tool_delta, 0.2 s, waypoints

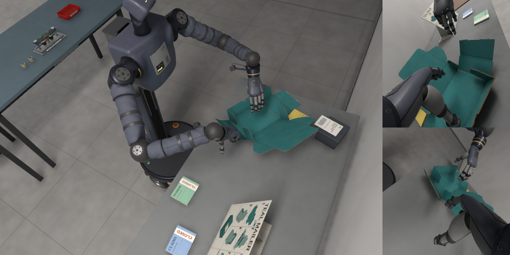R 65 1097 659, 9 98 -16, 55 9 83, 83, tips 15 -2 125, 24 96 125, 7 96 125, -10 40 66, -22 39 60. L 208 1123 925, 2 100 -3, -6 3 100, 96, tips 15 17 120, 21 -110 121, 4 -111 123, -12 -111 119, -28 -109 99. Base. Camera 1255, -8 82 57, 100 10 0

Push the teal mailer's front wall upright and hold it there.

R500501501500500500499t500501500i500500500m500500500r500500500l500500500 L491498508500501519500t500500500i500500501m500500500r500500500l500500500 B500500500
